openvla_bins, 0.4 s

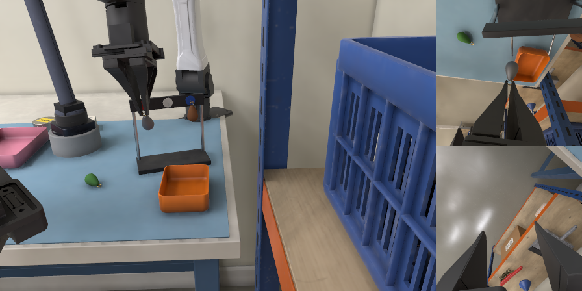R -219 95 283, 2 88 48, 70 -36 61, 75. L -120 -59 581, 9 99 11, 100 -9 -1, 7. Camera 314, -2 -91 -41

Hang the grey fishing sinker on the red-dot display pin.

128 128 128 128 128 128 255 131 121 142 110 90 121 6
